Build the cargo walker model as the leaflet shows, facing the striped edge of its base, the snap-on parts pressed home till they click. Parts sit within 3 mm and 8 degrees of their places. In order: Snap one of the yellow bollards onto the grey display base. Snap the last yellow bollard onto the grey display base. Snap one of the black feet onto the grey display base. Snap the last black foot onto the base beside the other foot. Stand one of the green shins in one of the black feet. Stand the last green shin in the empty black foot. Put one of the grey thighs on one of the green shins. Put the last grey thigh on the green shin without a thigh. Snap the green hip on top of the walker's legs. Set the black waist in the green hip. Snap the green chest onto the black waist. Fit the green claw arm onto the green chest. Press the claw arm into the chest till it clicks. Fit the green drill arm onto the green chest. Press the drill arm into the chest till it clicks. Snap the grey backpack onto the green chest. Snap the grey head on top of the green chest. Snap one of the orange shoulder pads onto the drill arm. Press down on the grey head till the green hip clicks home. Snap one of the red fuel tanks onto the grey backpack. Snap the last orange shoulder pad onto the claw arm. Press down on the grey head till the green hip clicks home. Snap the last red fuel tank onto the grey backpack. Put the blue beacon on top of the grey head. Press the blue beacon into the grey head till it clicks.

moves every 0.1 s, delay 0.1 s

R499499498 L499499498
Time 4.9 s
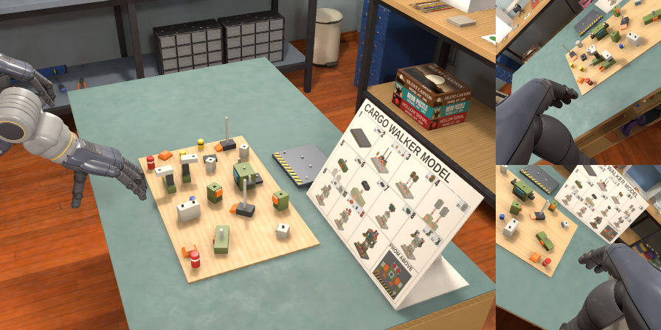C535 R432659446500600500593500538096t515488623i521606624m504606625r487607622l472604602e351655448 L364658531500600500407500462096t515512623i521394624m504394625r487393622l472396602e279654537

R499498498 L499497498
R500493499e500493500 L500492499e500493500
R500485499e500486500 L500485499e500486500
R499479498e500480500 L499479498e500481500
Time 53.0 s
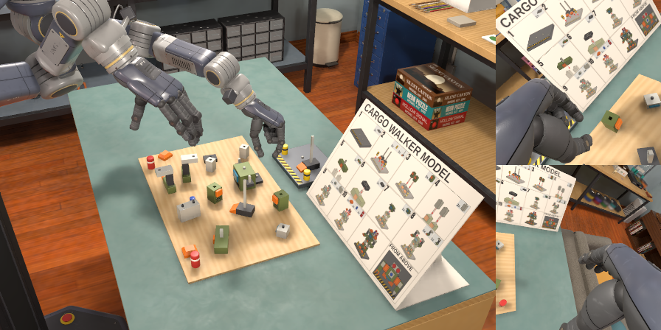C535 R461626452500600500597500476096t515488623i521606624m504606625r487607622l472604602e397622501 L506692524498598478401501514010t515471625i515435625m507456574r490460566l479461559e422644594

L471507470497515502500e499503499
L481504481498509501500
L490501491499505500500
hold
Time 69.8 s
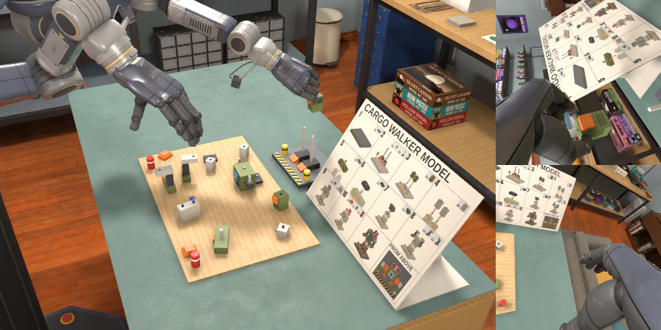C535 R461626452500600500597500476096t515488623i521606624m504606625r487607622l472604602e397622501 L540672558570564531460500591013t515473624i515436625m507455563r490457556l478459551e429616599

L498533498
L498526498
L497515498
L498505499
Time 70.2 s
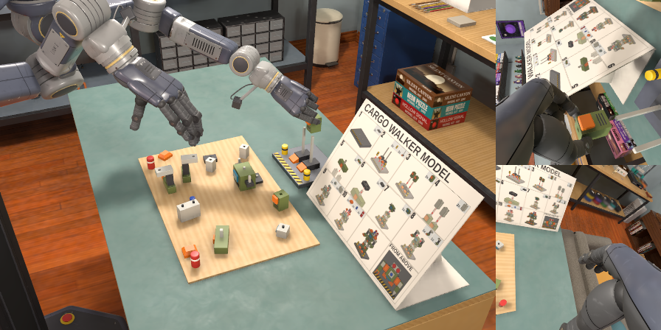C535 R461626452500600500597500476096t515488623i521606624m504606625r487607622l472604602e397622501 L540686558571564530461500592013t515473624i515436625m507455563r490457556l478459551e428626597

L498500499
hold
L498499499
hold
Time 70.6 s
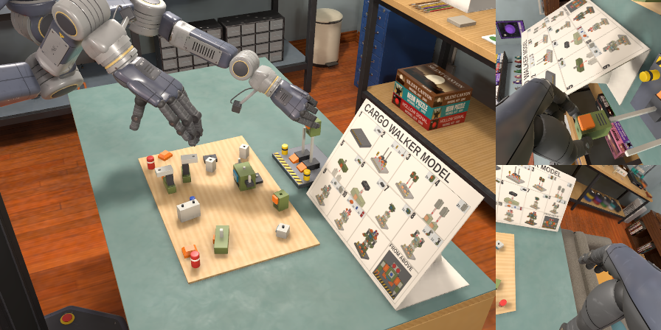C535 R461626452500600500597500476096t515488623i521606624m504606625r487607622l472604602e397622501 L540686558571564530461500592013t515473624i515436625m507455563r490457556l478459551e428627597

hold
L498500498500499500500
L499502498500498500500
L499502498
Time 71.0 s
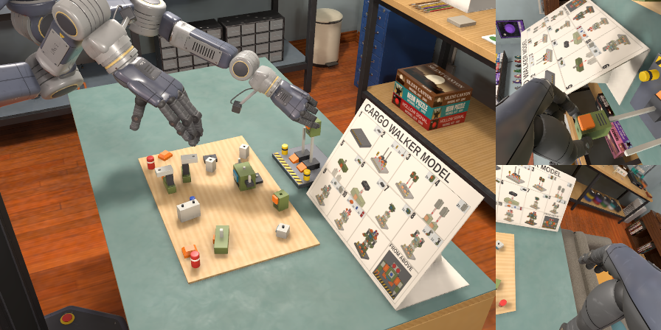C535 R461626452500600500597500476096t515488623i521606624m504606625r487607622l472604602e397622501 L540687558570564531460500592013t515473624i515436625m507455563r490457556l478459551e429626597

L499502498
L498502498
L498502499
hold
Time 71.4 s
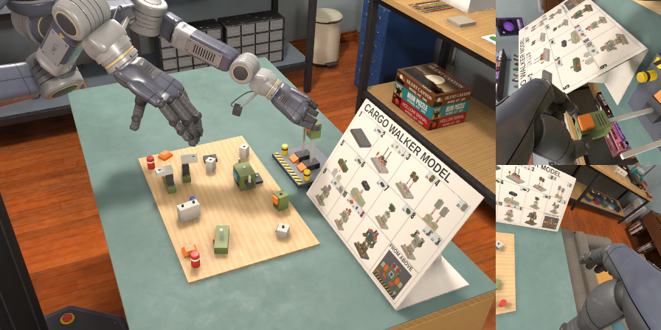C535 R461626452500600500597500476096t515488623i521606624m504606625r487607622l472604602e397622501 L541689557570564531459500591013t515473624i515436625m507455563r490457556l478459551e429627596

L498501498
L498500498
hold
hold
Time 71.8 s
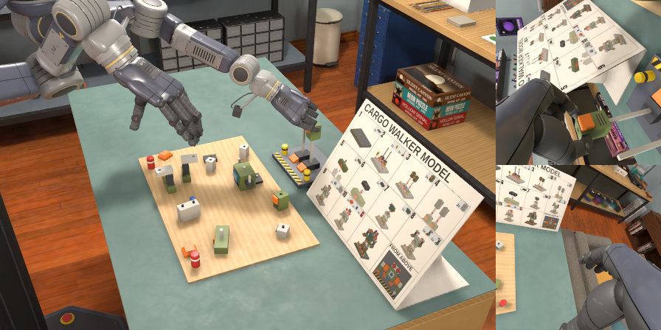C535 R461626452500600500597500476096t515488623i521606624m504606625r487607622l472604602e397622501 L541690558570564531459500591013t515473624i515436625m507455563r490457556l478459551e429627596

hold
hold
L497498498
hold
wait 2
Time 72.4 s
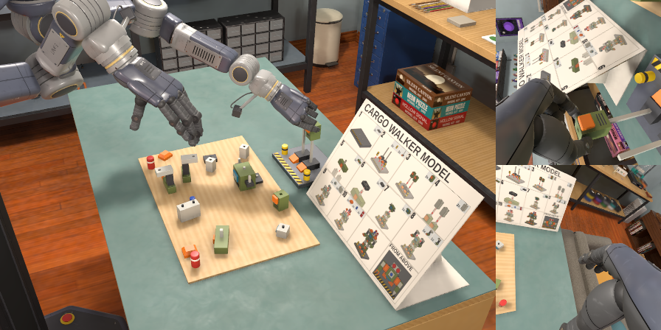C535 R461626452500600500597500476096t515488623i521606624m504606625r487607622l472604602e397622501 L540689557570564531459500591013t515473624i515436625m507455563r490457556l478459551e429627596

L498502499
L498507499
L498514498
L498521498
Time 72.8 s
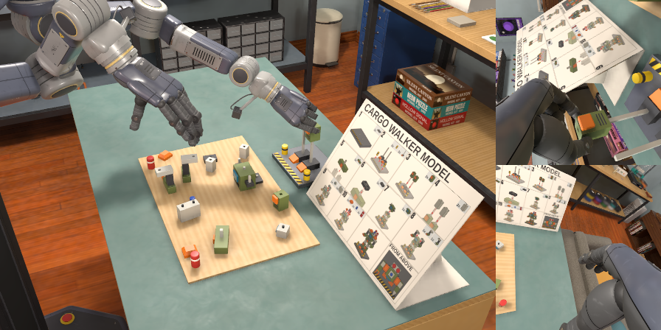C535 R461626452500600500597500476096t515488623i521606624m504606625r487607622l472604602e397622501 L540692557570564531459500591013t515473624i515436625m507455563r490457556l478459551e429630595

L498525499
L498525499
L498524499
L498523499
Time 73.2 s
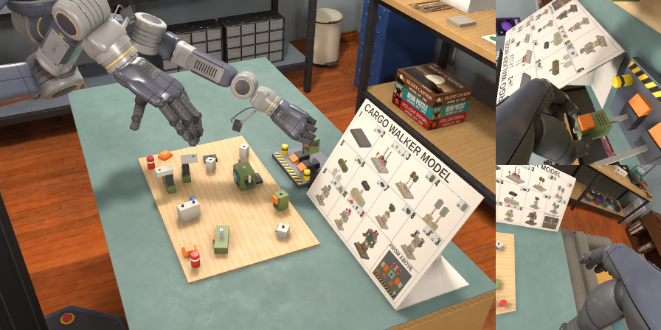C535 R461626452500600500597500476096t515488623i521606624m504606625r487607622l472604602e397622501 L540704557570564531459500591013t515473624i515436625m507455563r490457556l478459551e427643590

L498516499
L498508499
L498502499
hold
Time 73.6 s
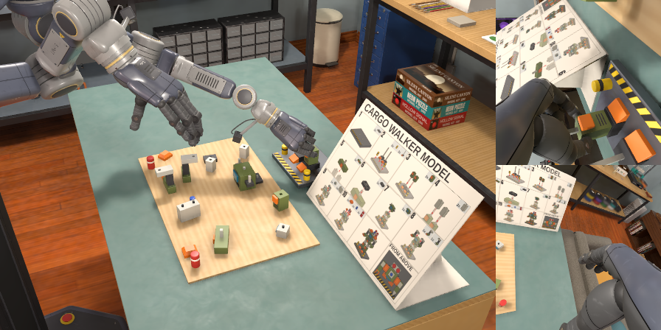C535 R461626452500600500597500476096t515488623i521606624m504606625r487607622l472604602e397622501 L540710557570564531459500591013t514473624i515436625m507455563r490457556l478459551e425649587

L498499499
hold
Lt502489497i502509498
Lt501496499i501503499
Lt500501500i500499500
Lt500502500i500498500
Lt500503500i500497500
Lt500504500i500496500
